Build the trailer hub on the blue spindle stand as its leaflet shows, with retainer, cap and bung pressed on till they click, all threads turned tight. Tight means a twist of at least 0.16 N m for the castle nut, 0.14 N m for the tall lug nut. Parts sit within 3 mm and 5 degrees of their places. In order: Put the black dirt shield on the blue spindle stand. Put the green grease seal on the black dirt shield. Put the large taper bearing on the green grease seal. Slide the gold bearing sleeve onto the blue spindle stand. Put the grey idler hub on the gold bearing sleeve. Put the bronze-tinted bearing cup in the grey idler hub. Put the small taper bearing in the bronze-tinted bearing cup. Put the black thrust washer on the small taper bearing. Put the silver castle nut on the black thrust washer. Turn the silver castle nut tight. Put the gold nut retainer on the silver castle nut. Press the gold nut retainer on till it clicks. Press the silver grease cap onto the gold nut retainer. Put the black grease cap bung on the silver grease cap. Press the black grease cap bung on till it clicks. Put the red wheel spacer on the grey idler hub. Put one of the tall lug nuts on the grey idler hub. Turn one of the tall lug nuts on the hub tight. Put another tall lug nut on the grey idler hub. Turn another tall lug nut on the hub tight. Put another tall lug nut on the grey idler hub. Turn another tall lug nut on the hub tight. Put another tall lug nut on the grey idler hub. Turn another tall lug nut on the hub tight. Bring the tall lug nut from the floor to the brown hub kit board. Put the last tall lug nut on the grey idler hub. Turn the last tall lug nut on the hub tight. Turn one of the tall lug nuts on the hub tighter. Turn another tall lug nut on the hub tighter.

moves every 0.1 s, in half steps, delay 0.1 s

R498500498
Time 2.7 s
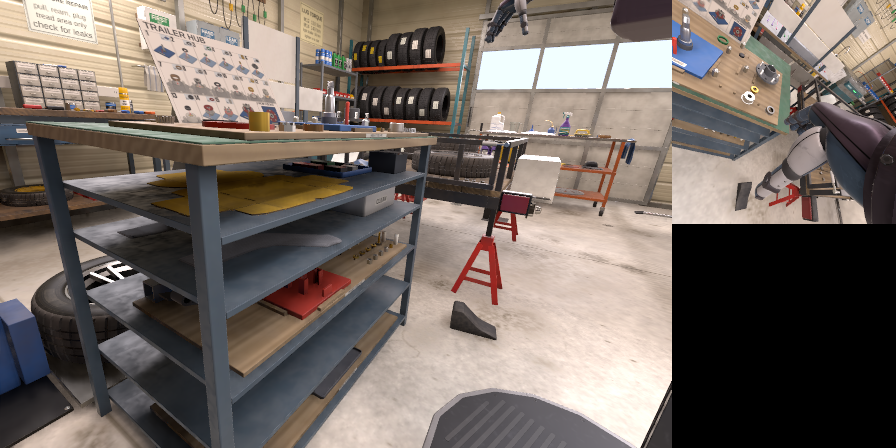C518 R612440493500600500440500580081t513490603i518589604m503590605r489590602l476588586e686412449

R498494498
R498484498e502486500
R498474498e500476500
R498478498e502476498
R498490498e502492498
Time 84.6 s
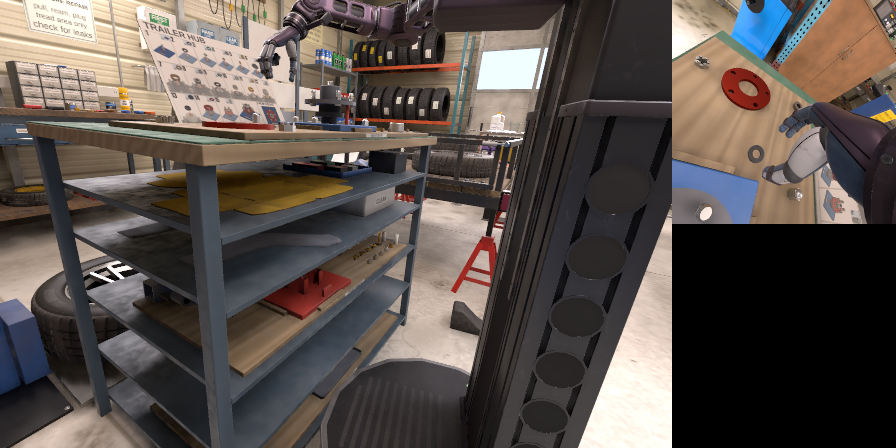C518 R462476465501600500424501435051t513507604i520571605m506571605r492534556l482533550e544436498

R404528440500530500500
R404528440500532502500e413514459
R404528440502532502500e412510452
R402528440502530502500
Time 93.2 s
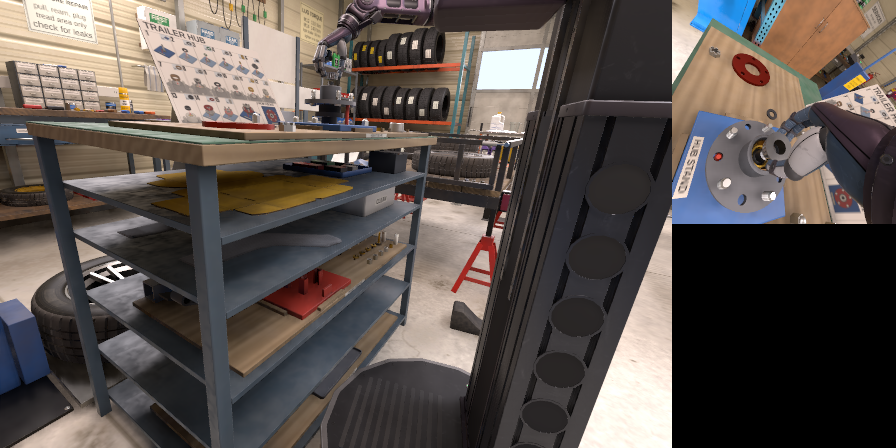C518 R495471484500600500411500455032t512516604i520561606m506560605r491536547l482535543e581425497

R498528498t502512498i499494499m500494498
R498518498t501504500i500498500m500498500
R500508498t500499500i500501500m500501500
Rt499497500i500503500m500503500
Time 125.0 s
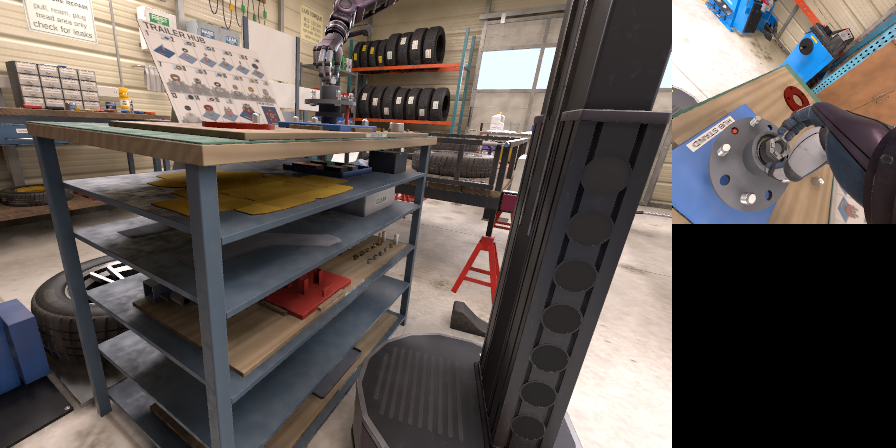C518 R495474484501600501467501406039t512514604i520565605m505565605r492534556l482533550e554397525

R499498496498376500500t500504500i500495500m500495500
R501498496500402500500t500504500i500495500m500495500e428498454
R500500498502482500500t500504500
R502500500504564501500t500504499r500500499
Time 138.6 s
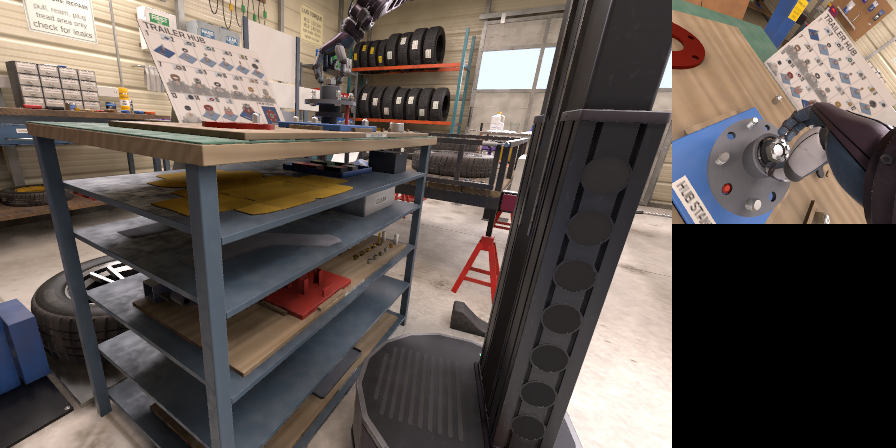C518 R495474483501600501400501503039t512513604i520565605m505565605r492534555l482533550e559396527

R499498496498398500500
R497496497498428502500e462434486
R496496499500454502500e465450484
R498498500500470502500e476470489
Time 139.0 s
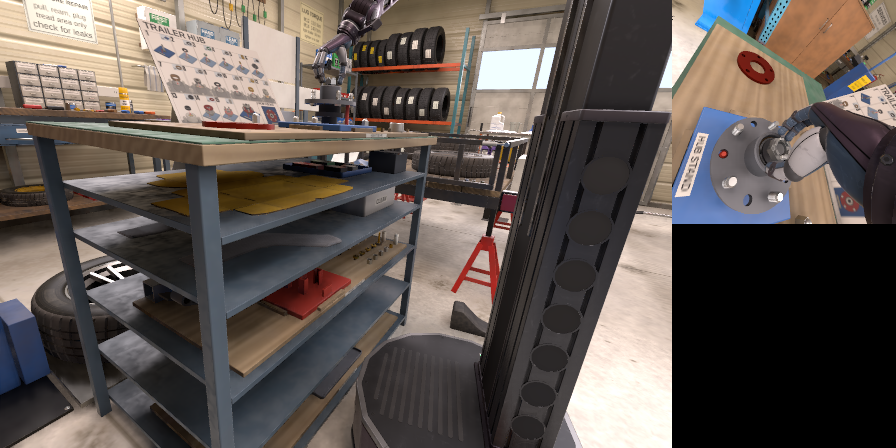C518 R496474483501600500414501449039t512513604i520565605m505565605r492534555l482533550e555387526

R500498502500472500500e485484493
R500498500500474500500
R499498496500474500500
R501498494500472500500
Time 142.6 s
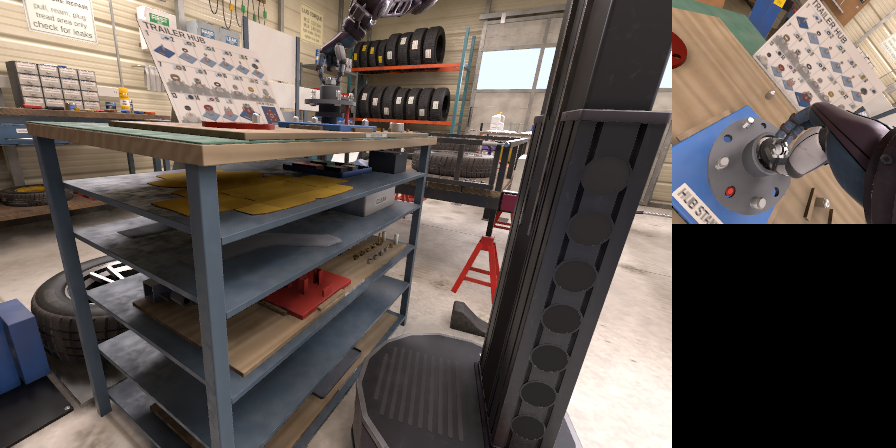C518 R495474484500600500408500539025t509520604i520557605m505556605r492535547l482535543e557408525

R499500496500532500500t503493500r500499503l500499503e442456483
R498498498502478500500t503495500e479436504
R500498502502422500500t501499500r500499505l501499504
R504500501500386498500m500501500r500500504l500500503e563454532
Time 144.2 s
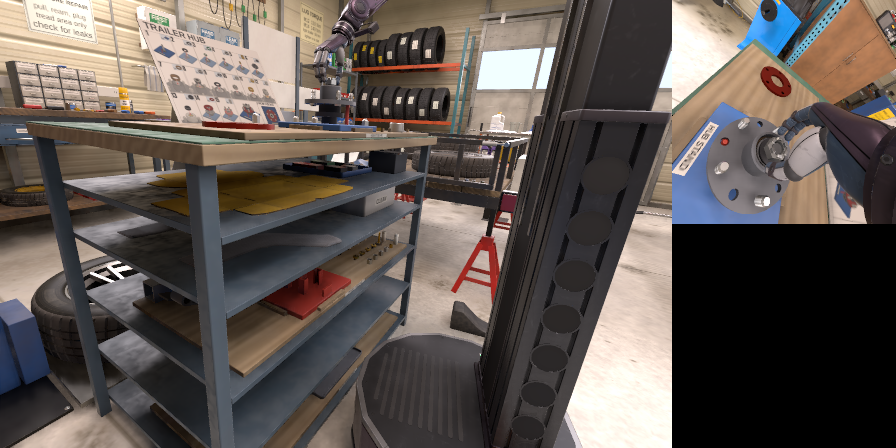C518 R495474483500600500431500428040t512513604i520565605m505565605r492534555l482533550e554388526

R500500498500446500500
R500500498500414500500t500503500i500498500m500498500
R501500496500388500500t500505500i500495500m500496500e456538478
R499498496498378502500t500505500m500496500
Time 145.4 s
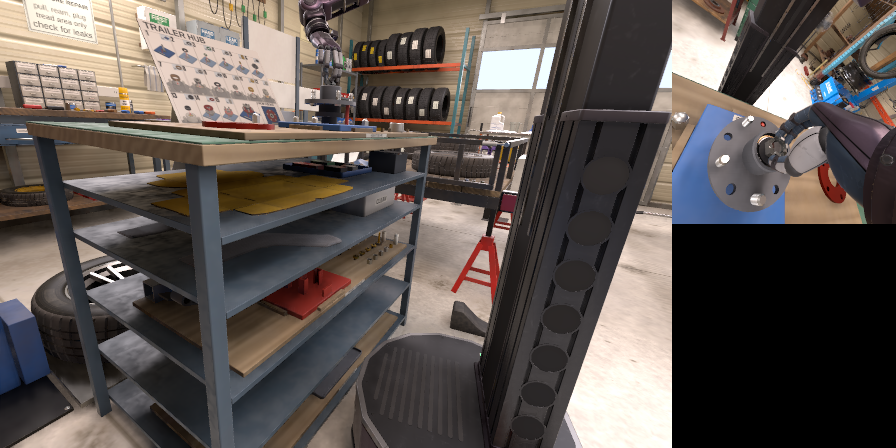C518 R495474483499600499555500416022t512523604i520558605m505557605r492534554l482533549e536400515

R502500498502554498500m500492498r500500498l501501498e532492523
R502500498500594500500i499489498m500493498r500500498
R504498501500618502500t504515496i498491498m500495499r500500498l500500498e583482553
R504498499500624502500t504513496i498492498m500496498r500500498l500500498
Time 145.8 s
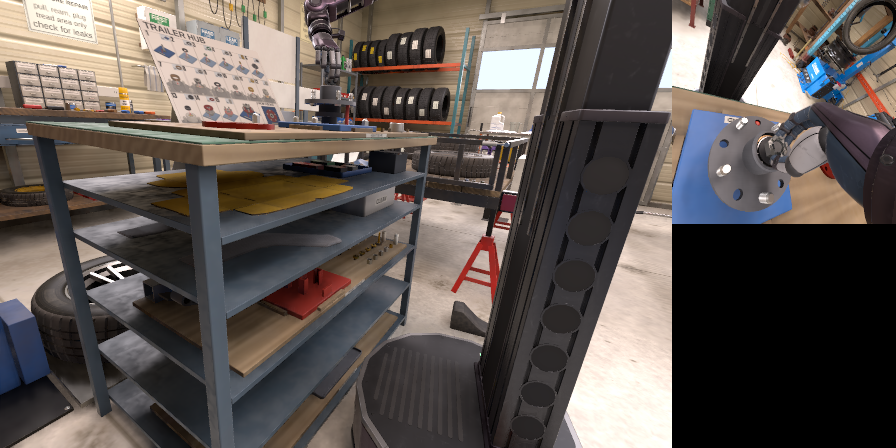C518 R495474483500600500528500404019t511524604i521557605m505555604r492534551l483534546e542399519

R502500498500624500500t505510497i498494498m500498499r500500498e568468535
R503500497500614500500t505506499i499495499m500499500r500500498l500500498
R501498496498582502500t505505499i499496499m500500501r500501499l500501499
R501498494498550502500t504507499i499494499m500499500r500501499
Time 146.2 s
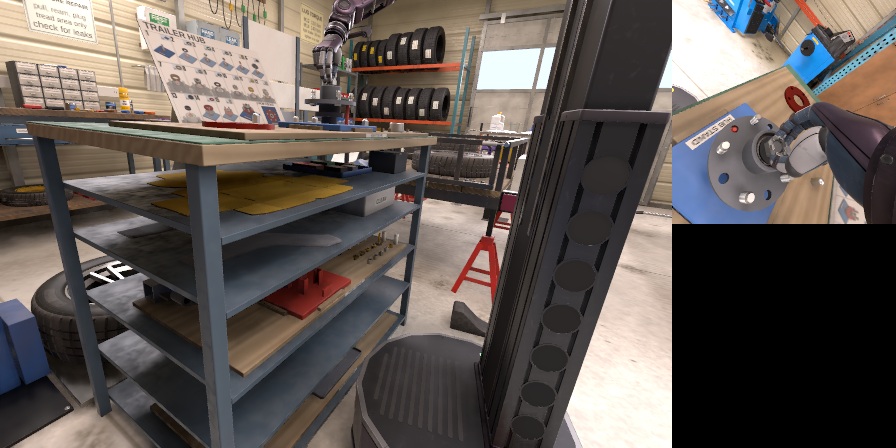C518 R495474484500600501452501412020t511523604i520557605m505555604r492534549l482534544e554393526

R501498494500532500500l500501499
R501500494500526500500t504507499i499495499r500501499
R503500495500526500500t504506499i499496499m500501500e476460487
R503498495500526500500t504505499i499497499r499501500l500500501e491482494
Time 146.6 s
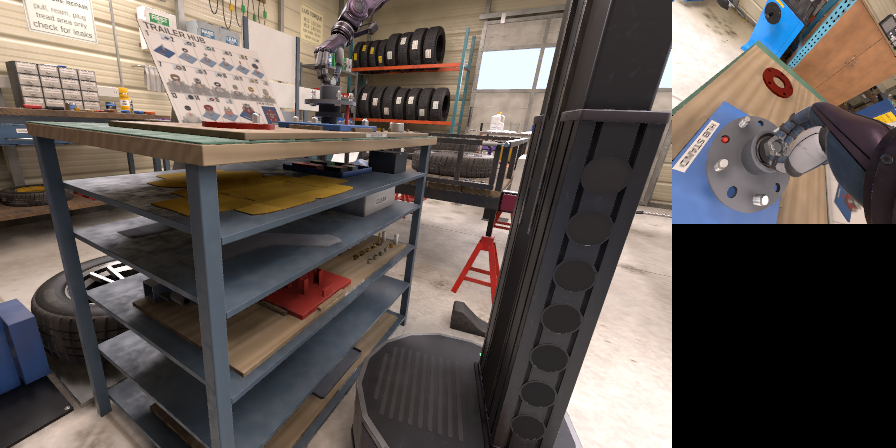C518 R495474484500600500430500429021t512522604i520557605m505555605r492535548l482535543e553387525

R504498491498524500500t503504499m500502500r500500502l500499502
R501498494498526500500t503505499r500500502
R501498496500528500500t503509498i500497499m500498499
R501500496502544500500t504515497i500495499m500495499r500500499
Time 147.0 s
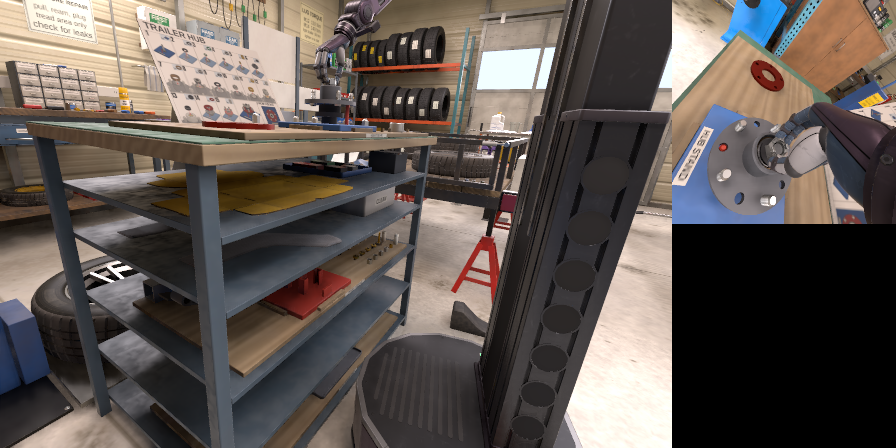C518 R495474483501600499419500441024t512520605i519556605m505557605r492535549l482534545e555387526

R501500494502570500500t504518495i499492498m500493498r500501498l500501499
R501498496502596500500m500495498
R499498496502614502500t504515496i499493499m500496499l500501499
R497496495501614504500t503509498i499495499m500497499
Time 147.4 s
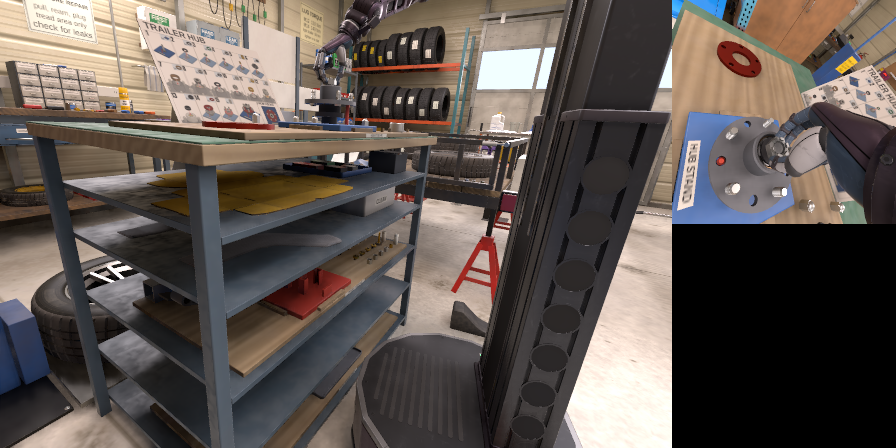C518 R496474484502600500403502477021t512522604i520556605m505556604r492536548l481535544e563400528

R497496495499590504500t500502500i500499500m500499500
R497498495500566502500t500498500i500501500m500502500l500499501e465526482
R497498495500552500500t500497500i500504500m500504500r500500501
R499498496502548500500t501494500i500507500m500507500r500499501e457502482
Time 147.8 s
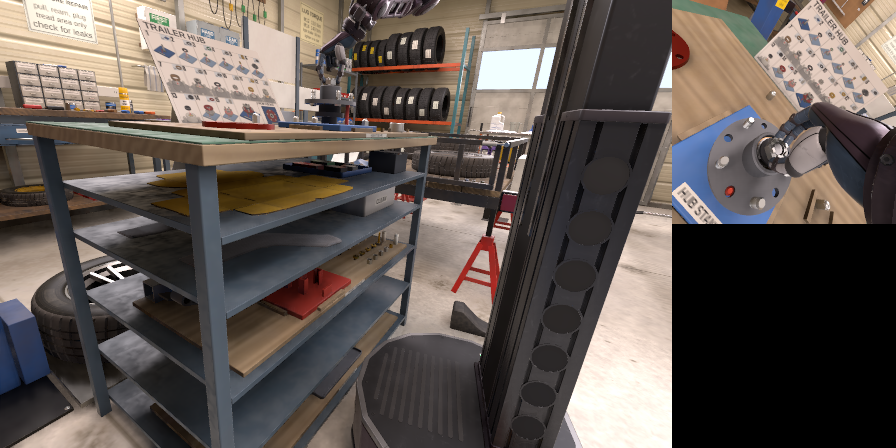C518 R495474484500600499407500537024t511520605i520557605m505556605r492536548l481535544e558409525

R499500494500540500500t502493500i500507500m500507501r500500501l500500502e438460483
R498500498502490500500i500505500m500505501r500498503l500500503e465434499
R498498502502432500500t501498500m500503500r500497504l501499504
R502498500500390498500e557448531
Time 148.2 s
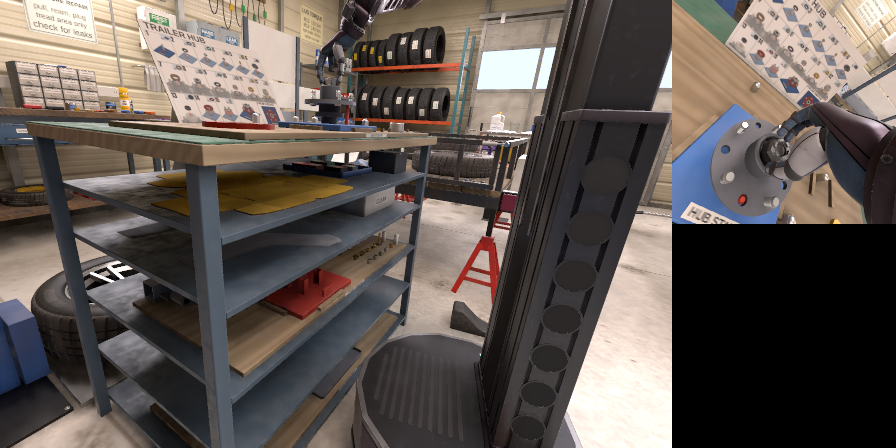C518 R495474483500600500417500555039t512513605i520564605m505564605r492535549l481534546e549404522

R506498501500378500500i500501500r500500502l501499502
R505500497500374500500r500500502e534452515
R501500494498380500500l500500501
R497496495498406502500
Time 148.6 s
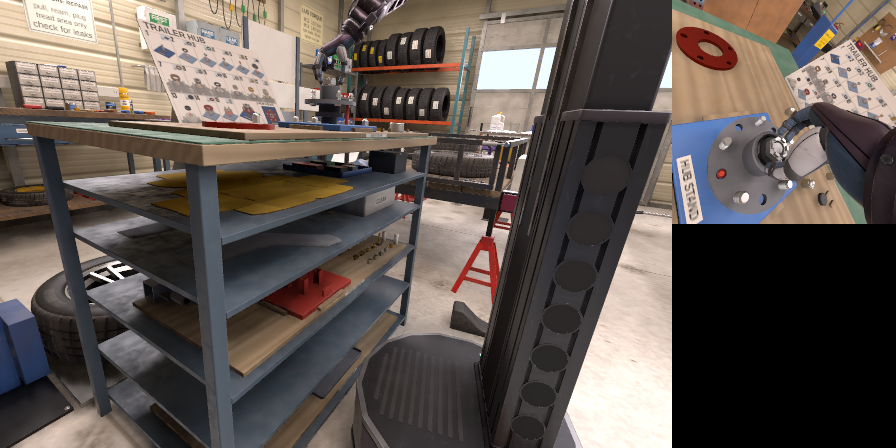C518 R496475484501600501401501485040t512513605i520565605m505565605r492533553l482533549e558395527

R494494501500440502500r500501501e457436481
R498496500500464502500e474470486
R502498500500474500500e493494496
R500498498500474500500r500500501
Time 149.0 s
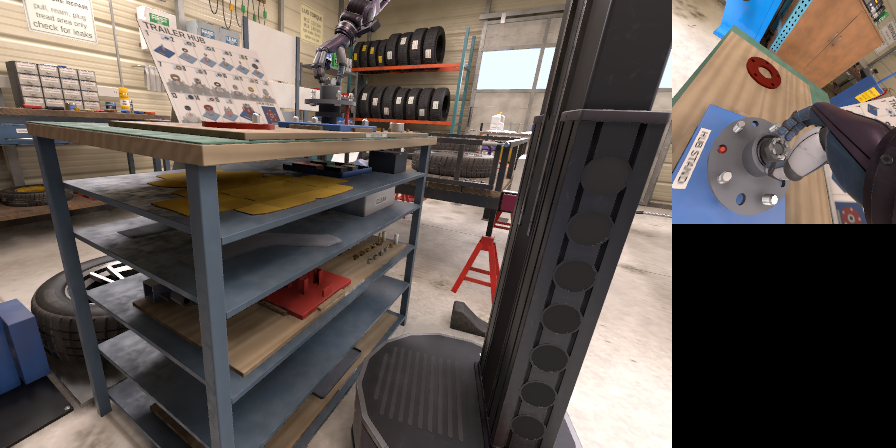C518 R495474483500600500419500441040t512513605i520566605m505565605r492533555l482533550e552384524

R501500496500474500500
R499500494500472500500
R501500496500472500500
R502498498500472500500
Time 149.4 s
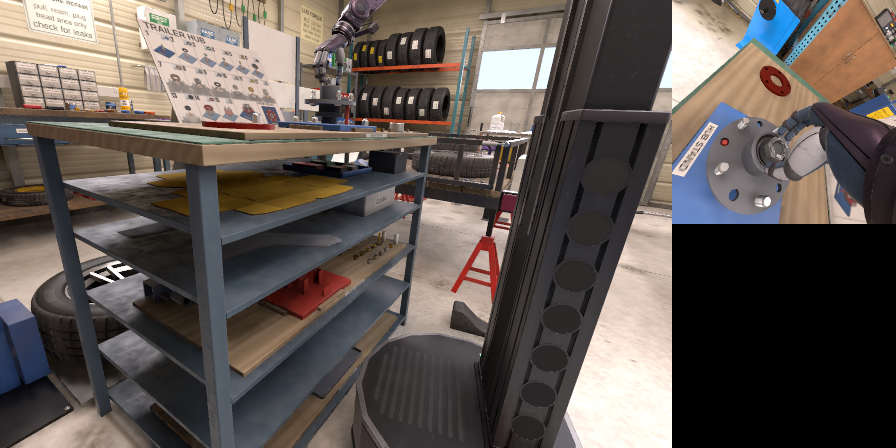C518 R495474483500600500430500429040t512513605i520566605m505565605r492533556l482533550e554388526

R503500497500452500500
R500500498500420500500
R501500496500392500500t500506500i500495500m500496500
R499498496498380502500
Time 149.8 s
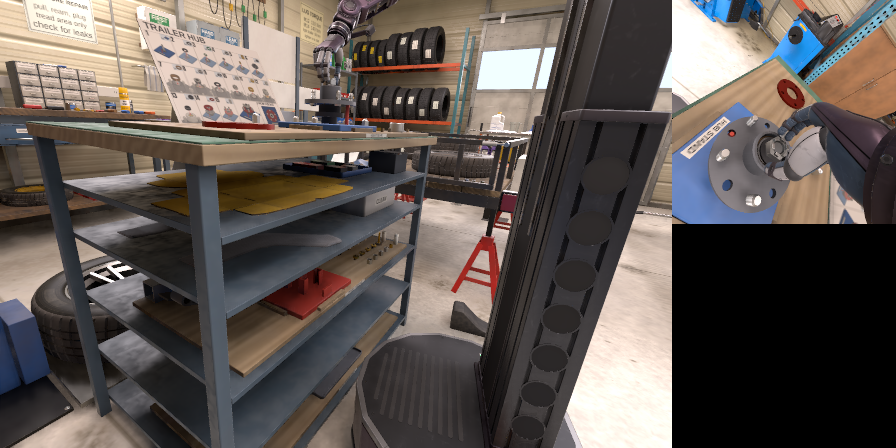C518 R495474484501600501455501411040t512513605i520566605m505565605r492533556l482533550e555396526

R499498496500376500500i500495500m500496500e419520456
R501500496500376500500t500505500i500495500m500496500
R500498498502424500500t500504500i500496500m500496500e440494465
R500500498502510500500t500501499i500499500m501500500
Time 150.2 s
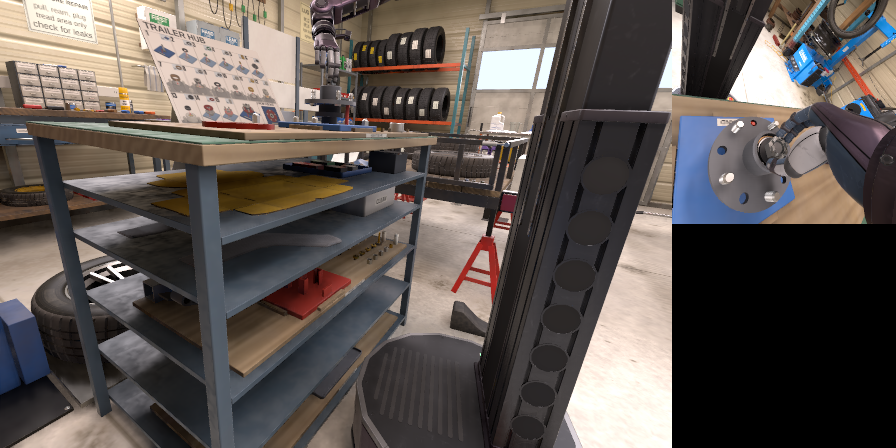C518 R495474483500600499532499405028t513519605i520559605m505560605r492533556l482533550e542401519

R502500500502584500500t500506498i500497499m500498499r500500499e556482537
R505500503502618500500t501513497i499493499m500495499r500500498l500500498
R504498501500624500500t502518495i499491498m500492498r500500497l501500498
R502498498500622500500m500494498e565464532
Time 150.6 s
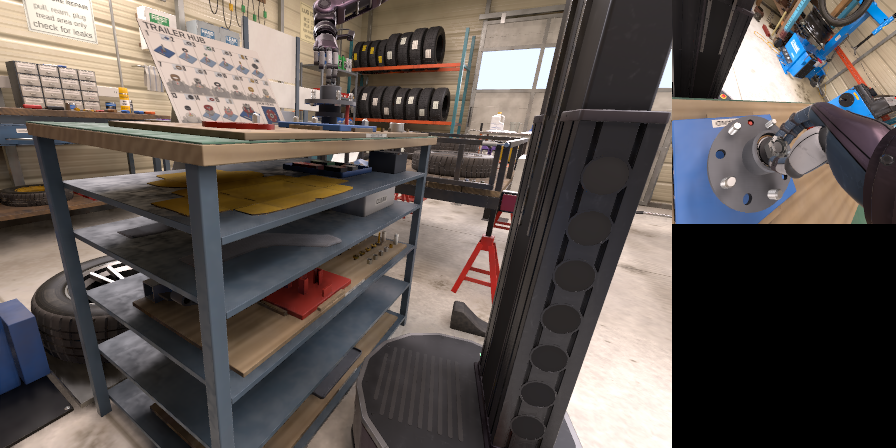C518 R495474484500600501493500400021t511524604i520558606m505557604r492533554l482533549e551398524

R501498496500606500500t504515496i499488497m500493498r500500498l501500498
R501498494500576502500t504514496i499489497m500495498r500500498
R501498494498546502500t504512497i498491498m500496499r500500498l500500498
R499498494500530502500t505510498i498494499m500498500r500500498l500500498
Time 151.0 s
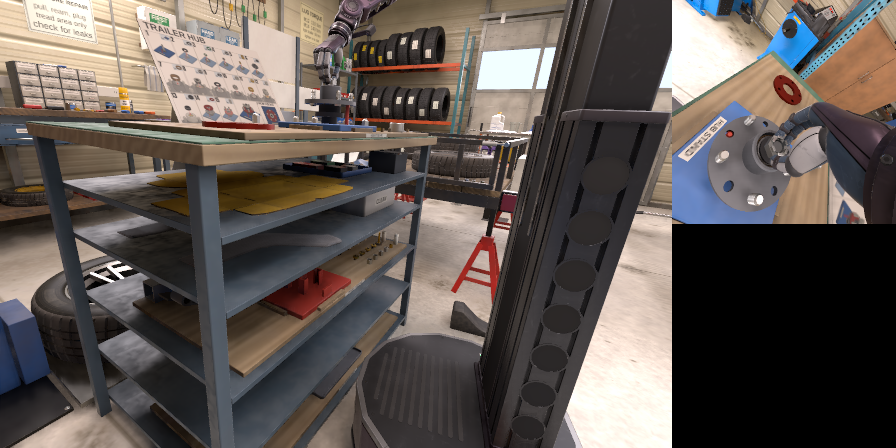C518 R495474484500600501439501421020t511523604i521557605m505555604r492533552l483533547e555392526

R501498494500526500500t505508498i499495499m499500500r500500498
R501498494500526500500t504506499i499496499m500501500l500501498e480466489
R502498492498526498500t503505499i499497499m500502500r499501499l500501499
R502498492500528500500t503504499r499502500l500501500
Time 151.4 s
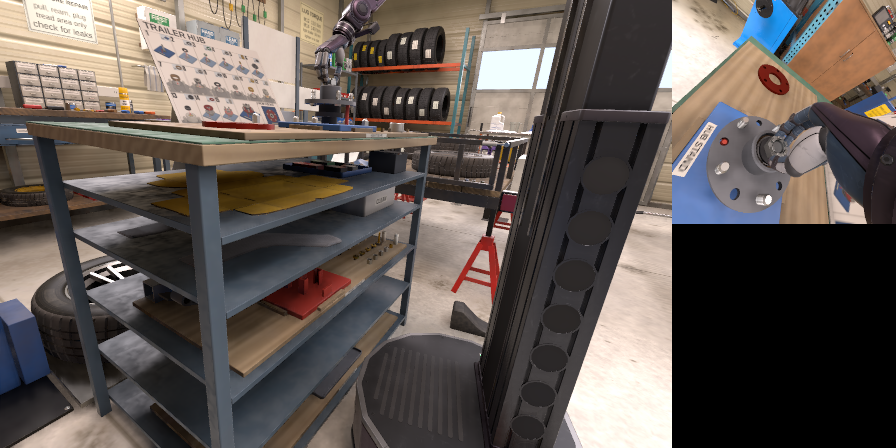C518 R495474484500600500425500434022t512522604i520557606m505555604r492533549l482533545e552385525

R501498494500528500500r499501501l500500502
R503500497502544500500t504509499m500498500r500501501
R501500496502568500500t504514497i500495499m500496499r500501500l501500500
R500500498502594500500t504518495i500493498m500494498r500501498l500501499
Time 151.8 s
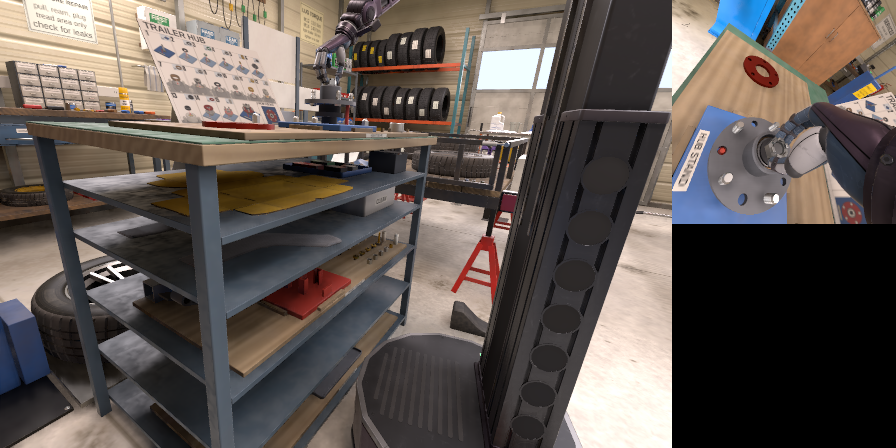C518 R495474483501600500414501450023t512521604i519556605m505557605r491535550l482534546e558392527

R498498498502612502500t504516495l500500498e507564495
R497496495501614504500t503510498i499495499m500497499l500500499
R497496495501594504500t501502500i499498500m500499500r500500501l500500501
R497496495501568504500t500498500i499501500m500502500
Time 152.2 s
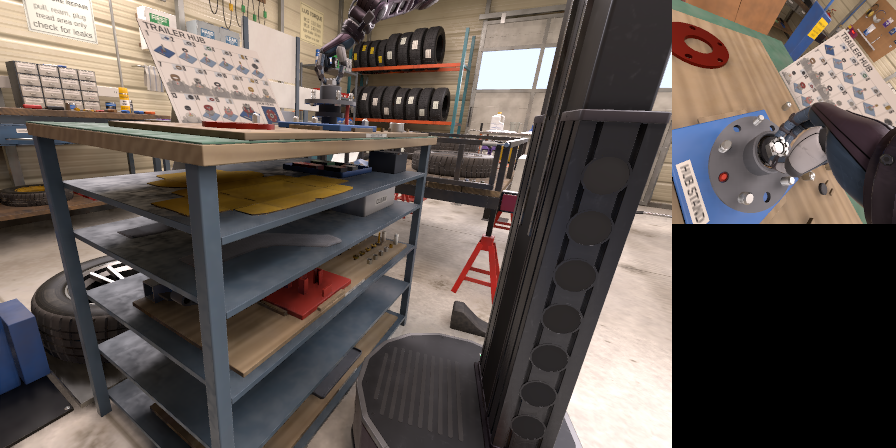C518 R496475484501600500401501513021t512522604i520556605m505556604r491535548l482534544e561405527

R497498497502552502500t501497500i500504500m500504500
R498498498502548500500t501495500i500506500m500506500e463508484
R499500494500546498500t502493500i500508500m500507501r500500502l500500501e436464482
R498498498500532500500t502494500r500500503e437448480
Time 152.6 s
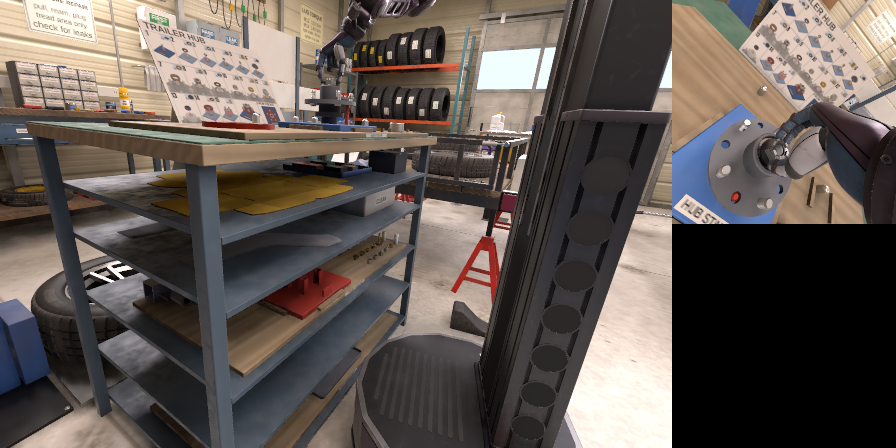C518 R495474483500600500414500551030t511517605i520560605m505560605r492535550l482535545e555410523

R498498500502516500500t501497500m500503500l501498503
hold
Rt500501500m500501500r500500502
Rl500500502
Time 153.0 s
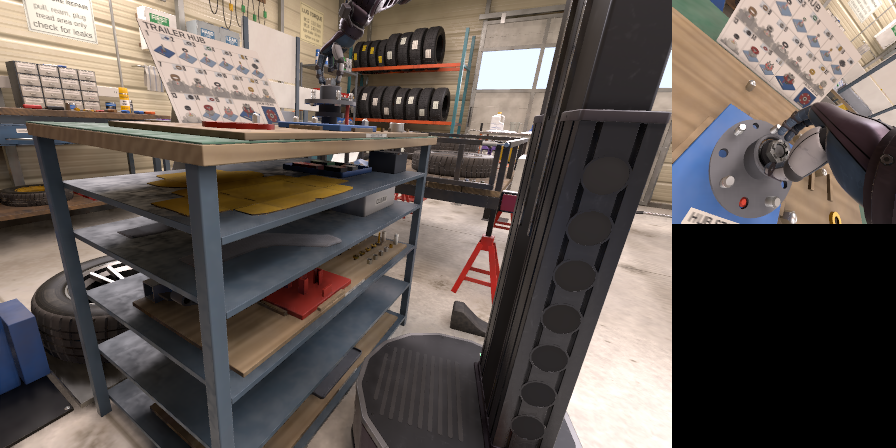C518 R495474483500600500422500563041t512512605i520565605m505565605r492535553l482533548e547403521

R500500498500484500500
R500500498500442498500r500499501
R502500500500402498500e564464534
R504498501500380500500
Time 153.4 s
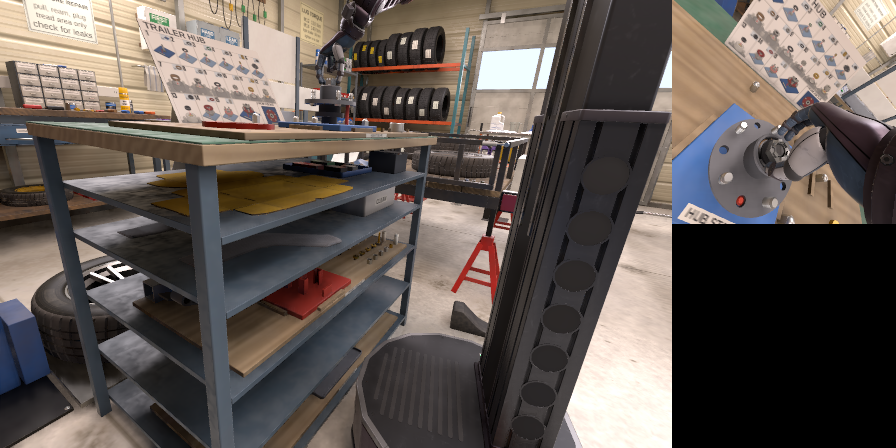C518 R495475483500600500415500552040t513513605i520566605m505566605r492535554l482533550e549402523

R504498499498378500500r500499501e554458524
R503498495498378500500
R499498494498390502500
R497496497497420503500
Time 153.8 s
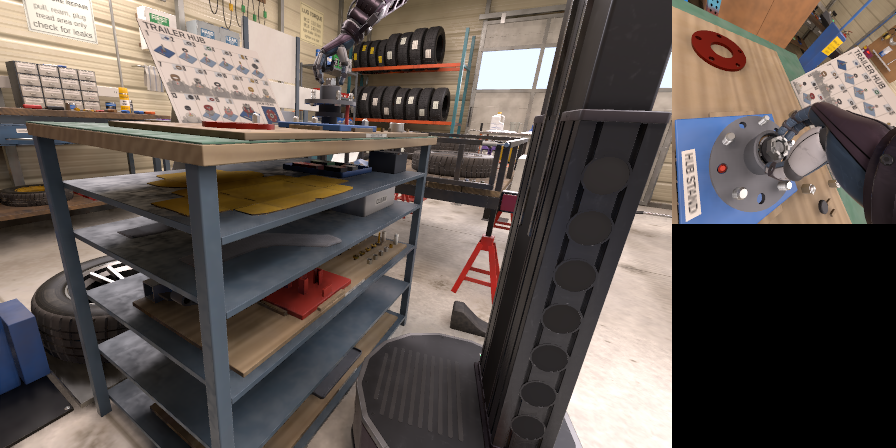C518 R496475483502600501403502477040t512513605i519566605m505566605r492534556l482533550e559394527

R498496502500450502500e461448481
R500496502500468500500e480476489
R500498500500472500500e498498500
R500498498500472500500
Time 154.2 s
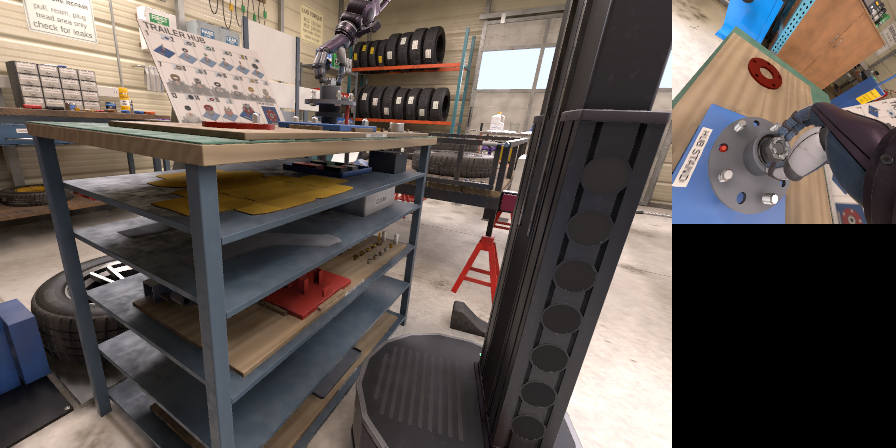C518 R495474484501600500420501440040t512513605i519566605m505566605r492534556l482533550e552384525

R501500496500472500500
R501498496500472500500
R501500496500472500500
R500500498500466500500
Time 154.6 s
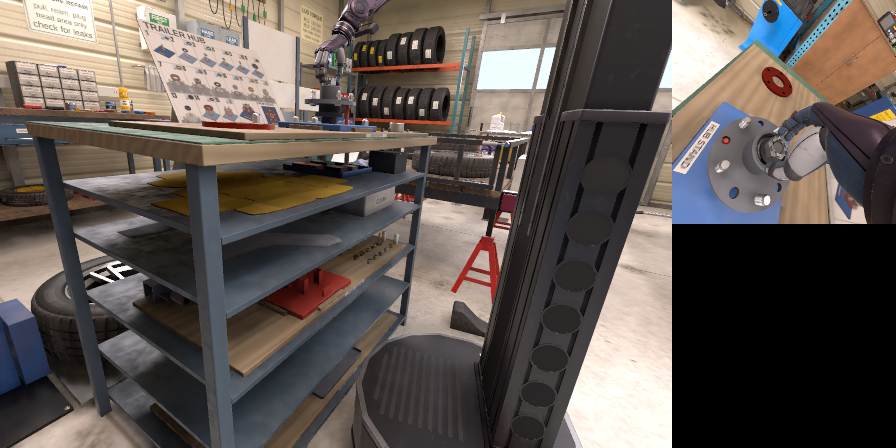C518 R495474484501600500432500427040t512513605i519566605m505566605r492534556l482533550e555389526

R500500498500438500500
R500498498500406500500t500505500i500495500m500495500e470544485
R501498496500384500500
R499498496498376500500t500505500i500495500m500495500e426524462
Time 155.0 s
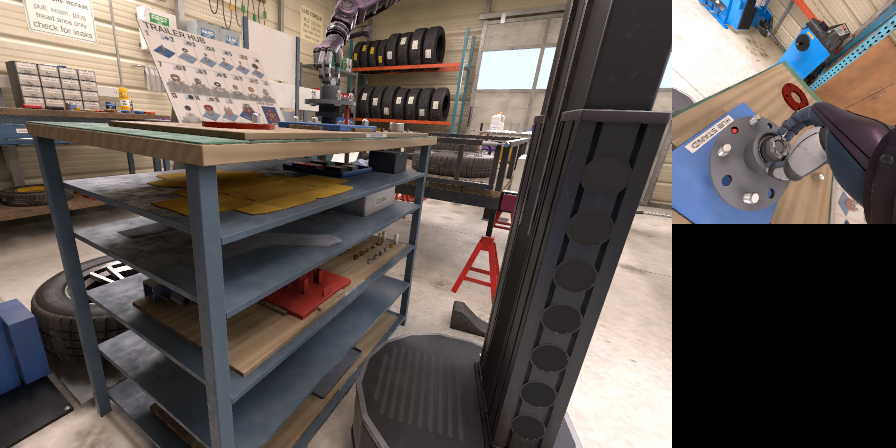C518 R496474484501600501463501407038t513514605i519564605m505565605r492534556l482533550e554397526

R501500496500374500500t500505500i500495500m500495500
R499498496500390500500t500505500i500496500m500496500e419504450
R500498498502464500500t500504499i500498500m500498499r500500499
R502500500502550500500t501509498i500496499m500496498r500500498l500500498e530484521
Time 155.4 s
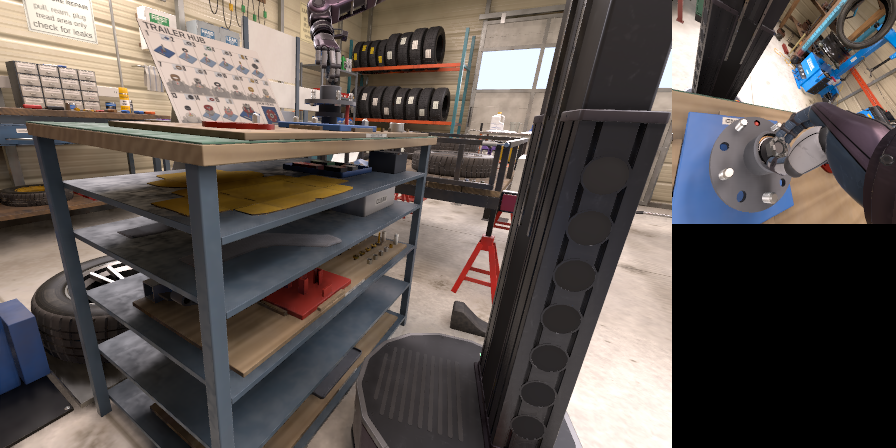C518 R495474483500600499539499408026t513520605i520558605m505559606r492534556l482533550e540401518

R506500501502608500500t501514496i499493498m500494498r500500497
R506500501500624500500t502515496i499492498m500494498l501500498
R502498498500622500500t504513496r500500498l501501498e570472536
R502498498502618500500t505515496i499490498m500492498r500500498
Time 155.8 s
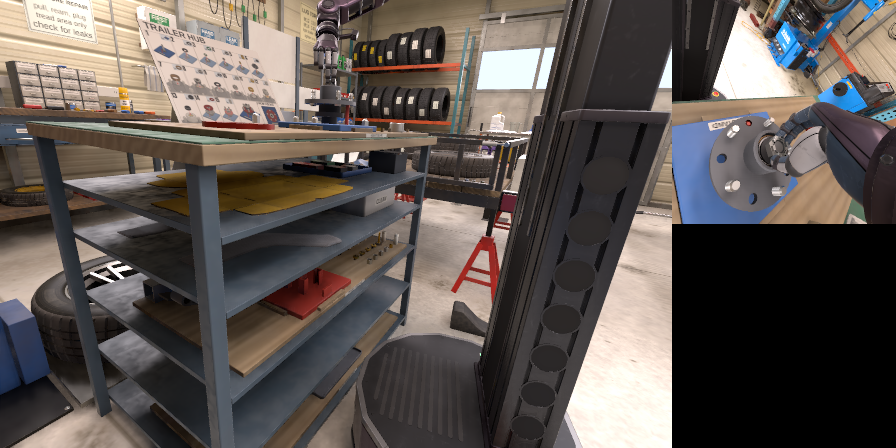C518 R495475484500600500493500400021t510524604i520558605m505557604r492533553l482533548e549398523

R501498496500590500500t505514496i499489497r500500498l500500498
R503498495498558502500r500500498l500500498
R501498496498534502500t504511497i499493498m500495499r500500498
R501498496500528502500t504508498i499495499m500497499r500500498l500500498e480454489
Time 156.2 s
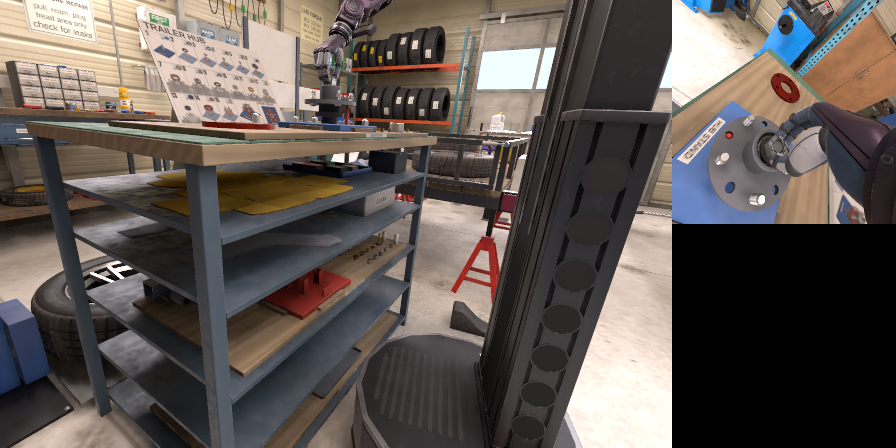C518 R495475484501600500437501422020t511524604i520557605m505555605r492533551l482534546e555391526

R503498495502526500500t504504499i499496499m500499500r500501498l500501498e472452486
R503498495500526500500t503502499i499498499m500501500r500501499l500501499e489474494
R504498491498524498500r500502500l500500501
R503500495498526500500t503505499i499497499r500501501
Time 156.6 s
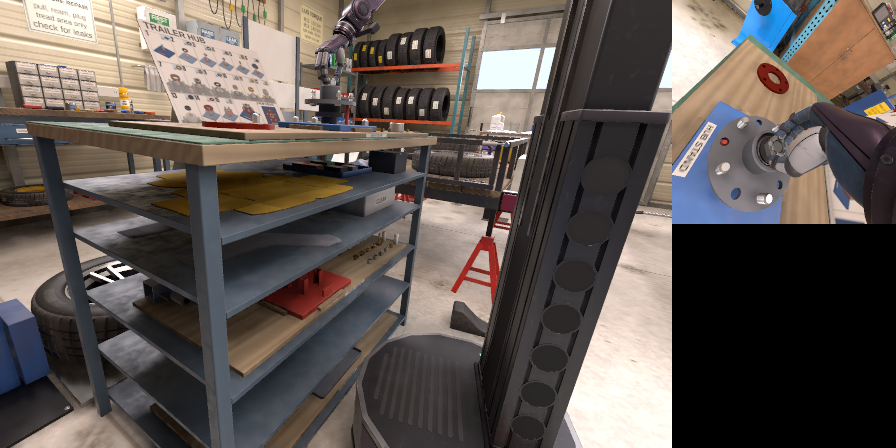C518 R495474484500600500424501434022t512522604i520557605m505556605r492534548l482534543e552384524

R503498497502526500500t503510498i499496499m500498499
R503500497502542500500t504516496i499493499m500494498
R501500496502568500500t504518495i499491498m500493497r499501499l500501499
R501498496502594500500m500493498
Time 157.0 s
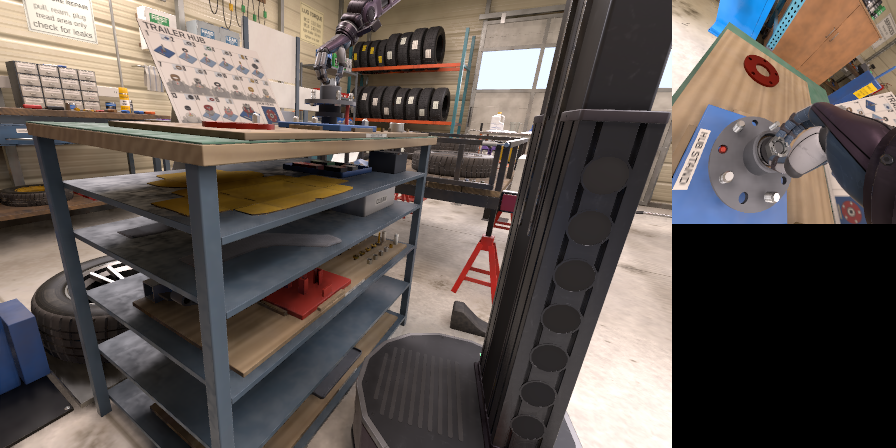C518 R496475484501600500414501450022t512522604i520557605m505556605r492535549l482534545e559392527

R500498498502612502500r500501498e506566493
R498498498501614504500t503512497i499494499m500495499r500500499
R498498498501594504500t501503499i500498499m500499499r500499500
R498498498502568502500t500499500i500501500m500502500r500500501
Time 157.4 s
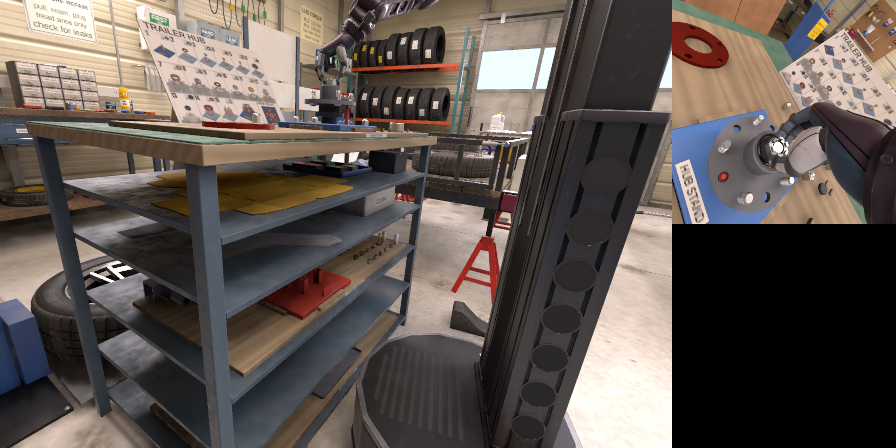C518 R496475484501600500401501513021t512522604i520557605m505556605r491536548l482535544e561405527

R498498498500552500500t500497500i500504500m500504500r500500501e468516485
R498498498500546500500t501496500i500506500m500506500l500499501
R499500494500544498500t501493500i500507500m500507500r500500502l501498502e441472481
R498500498502502498500t502493500m500506500r500501503l500499502e460442495
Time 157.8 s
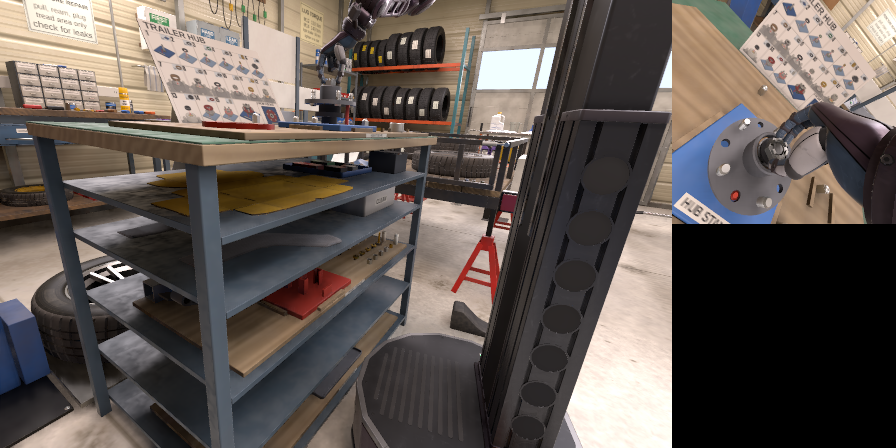C518 R495474484500600499413500550029t511518604i520560605m505560605r491536549l482535544e555409524

R498498502502442498500t501496500r500499505l501498503e509432516
R502500502500396498500t500499500i500501500l500500504
R506498501500380500500r500500502
R506498499500378500500r500500501
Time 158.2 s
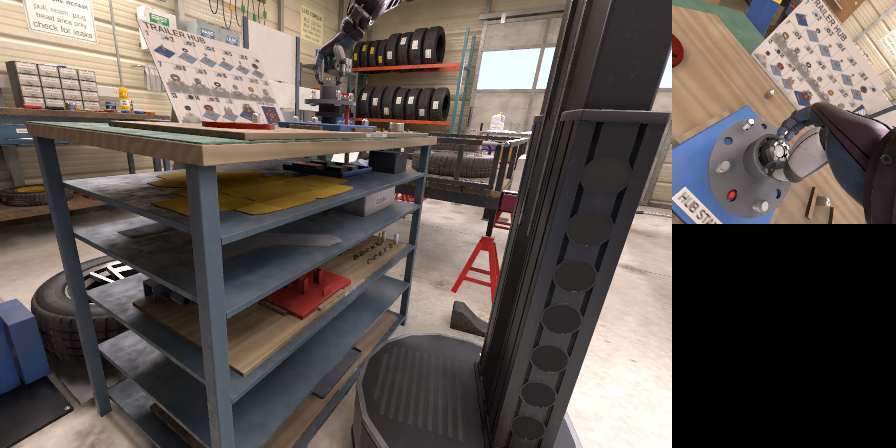C518 R495475483501600500404501528040t513512604i520565605m505566605r492535553l482532548e554399525

R503500495498378500500r500499501
R497498495498400502500r500499501
R494494499497434503500l501500501e457436481
R498496502500460502500
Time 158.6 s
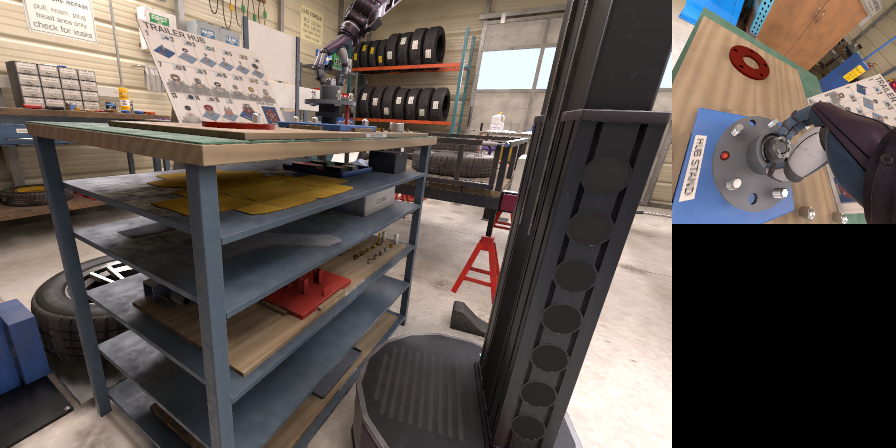C518 R496475483501600500411501454040t512512604i520565605m505566605r492534555l482533549e555388526

R500498502500472500500e487488493
R500498500502474500500
R499498496500472500500
R501500494500472500500
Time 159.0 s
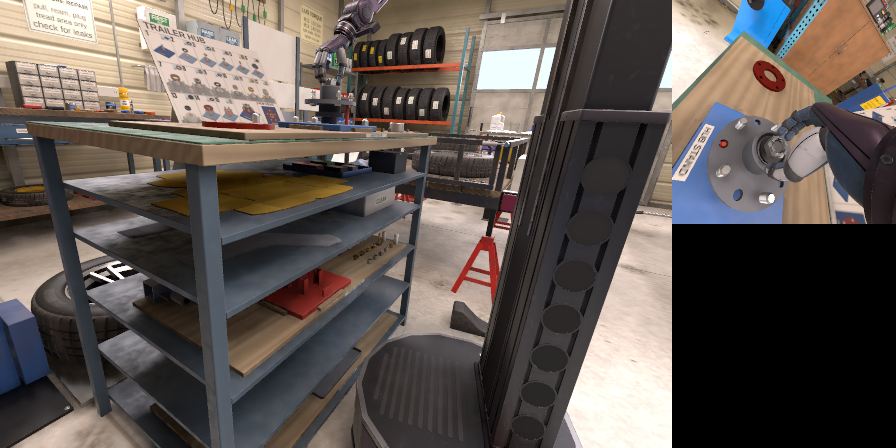C518 R495474484500600500424500436040t512512604i520565605m505566605r492534555l482533550e552384524

R503500497500472500500
R503498497500472500500
R503500497500452500500
R501500496500420500500
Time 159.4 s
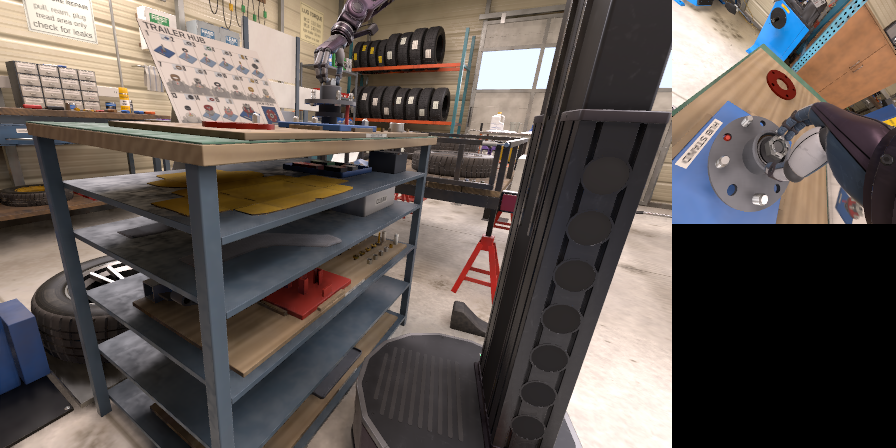C518 R495474484500600500436501423040t512512604i520565605m505566605r492534555l482533550e556391526

R500500498500392500500t500505500i500496500m500496500e456544478
R498498498498380500500
R499498496498376500500t500505500i500496500m500496500e418518456
R501500496500374500500t500504500i500496500m500496500
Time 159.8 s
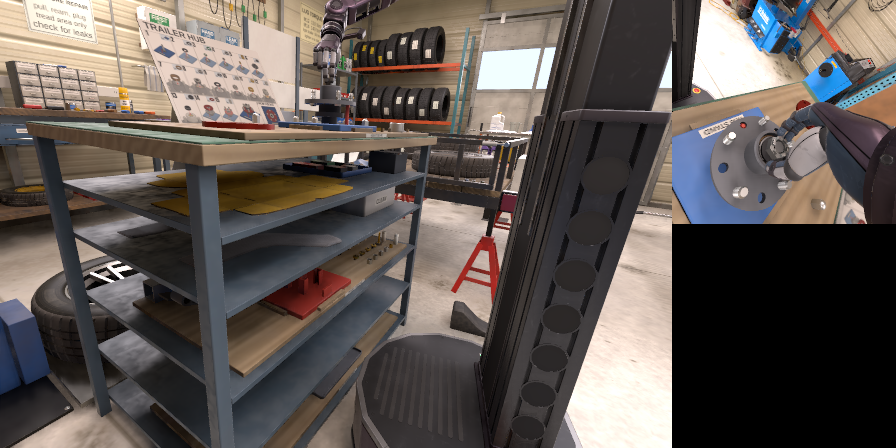C518 R495474484500600500492500400034t512516604i520562605m505563605r492534555l482533550e550399523

R500498498502400500500t500504500i500496500m500496500e426498453
R500498498502444498500t500504500i500496500m500496500
Rt501500500i500501500m499500500
Rt501505499i499498499m500498499r500500499l500500499
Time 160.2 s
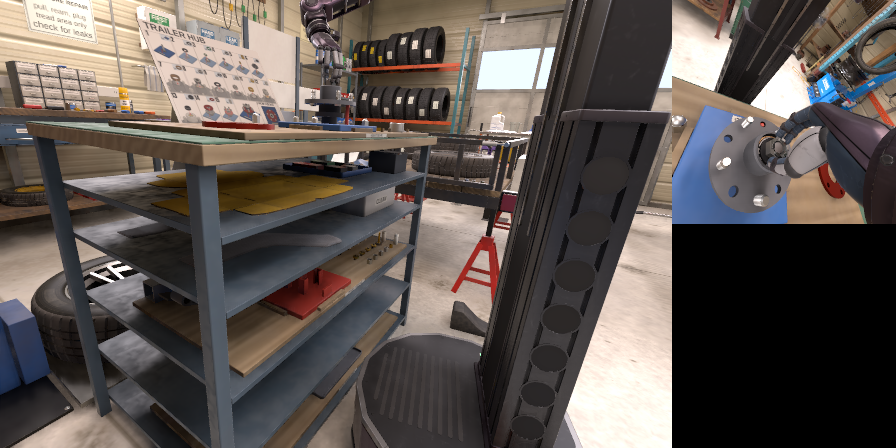C518 R495474483500600499553499415026t512520604i520559605m505559605r492534555l482533550e537400515

Rt501512497i499494499m500495498r500500497l500500498
Rt501516495i499492498m500493497
Rt501513496i499492498l500500498
R500500498500524500500t501514496i499490498m500491498r500500498l501500498
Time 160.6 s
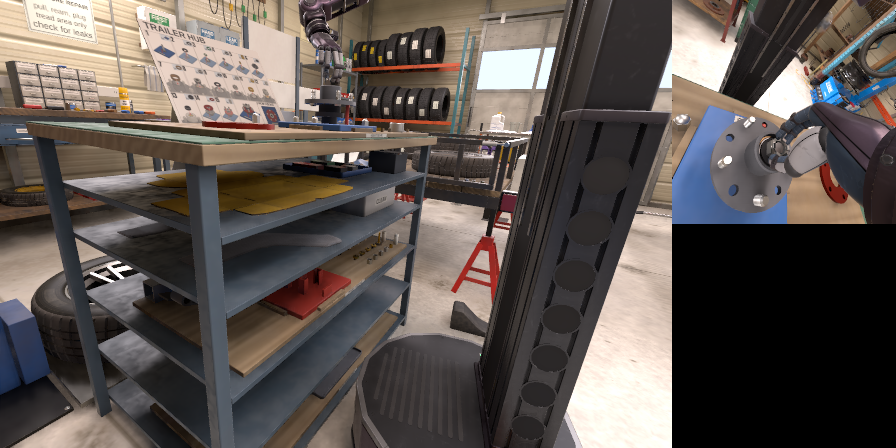C518 R495474484501600500554500416023t513523604i520559605m505558605r492534553l482533548e536400515

R500500498502566502500r500500498
R502500498502604502500r500500498l500500498e571488548
R502500500502620502500r500500498l500500498
R500500500500622500500
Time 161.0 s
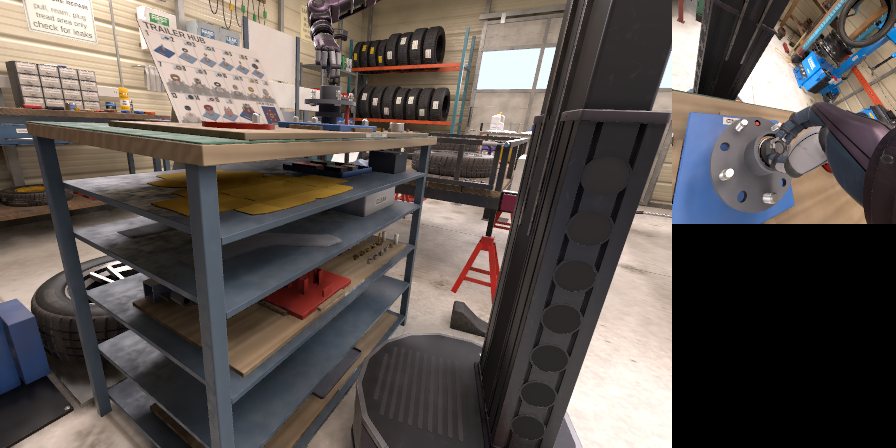C518 R495474483500600501522501402022t513523604i520558605m506558605r492534551l483533546e543399520

R500500500500622500500r500501498l500501498e563466532
R500500500500606502500
R500500500500574502500
R498500498500544502500
